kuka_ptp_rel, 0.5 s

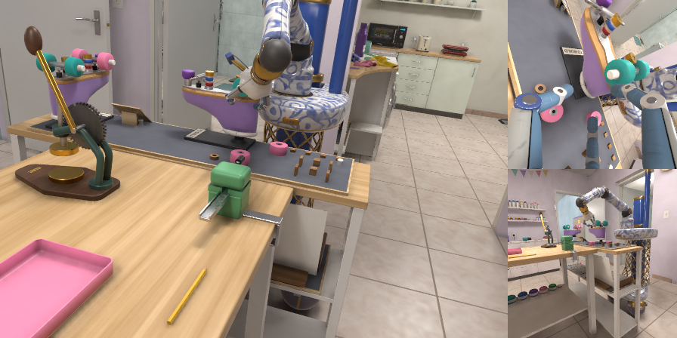R joints 6 56 20 67 -34 113 -126, 476 -61 987, -69 -44 -57, -66 70 27, 64, tips 0 -41 147, 34 20 146, -34 20 146. Torso joints 542. Base. Camera 1567 248 1246, -90 -22 -39, -27 96 10

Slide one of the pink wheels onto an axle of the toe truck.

PTP_REL {A1 -8.43, A2 3.09, A3 -7.77, A4 -1.69, A5 0.92, A6 -6.52, A7 32.71}
GRIP(78.9)
